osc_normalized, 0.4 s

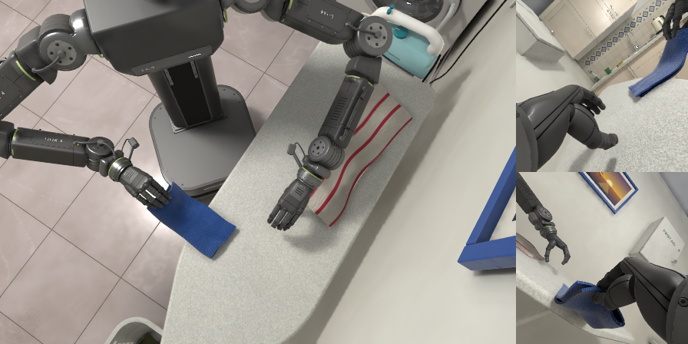R 406 -123 953, 66 48 -58, 47 35 81, 1, tips 12 29 105, 17 43 106, 3 43 107, -11 41 103, -23 40 92. L 532 133 930, 26 -46 -85, -55 65 -53, 46, tips 13 -10 104, 18 -68 105, 3 -68 105, -10 -69 102, -23 -71 92. Camera 693 37 2003, -25 8 -96, 31 95 -1

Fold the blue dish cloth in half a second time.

[0.097, 0.070, 0.115, -0.262, 0.353, -0.009, 1.00, 0.000, 0.000, 0.000, 0.000, 0.000, 0.000, 0.000, 0.000, 0.000, 0.000, 0.000, 0.000, 0.000, 0.000, 0.000, 0.000, 0.000, 0.000, 0.000, 0.000, 0.000, -0.13, 0.000, 0.000, 0.000, 0.000, 0.000, 0.000, 0.000, 0.000, 0.000, 0.000, 0.000, 0.000, 0.000, 0.000, 0.000]
